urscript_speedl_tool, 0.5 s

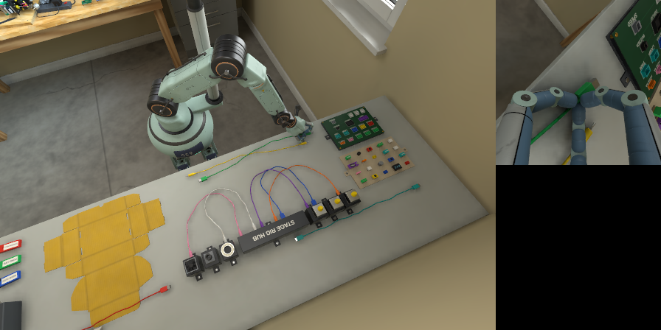R 243 1012 665, 58 81 12, 57 -29 -77, 5, tips 0 -11 133, 11 6 132, -8 5 133. Base. Camera 1019, -4 90 44, 100 4 0

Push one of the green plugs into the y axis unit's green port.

speedl(in_tool([0.029, 0.017, -0.048, 0.00, 0.00, 0.00]), a=5)
rq_move(255)
set_thumb([0.000, 0.007, -0.005])
set_index([-0.008, -0.003, -0.005])
set_middle([0.008, -0.005, -0.007])
set_base([0.000, 0.000, 0.000])
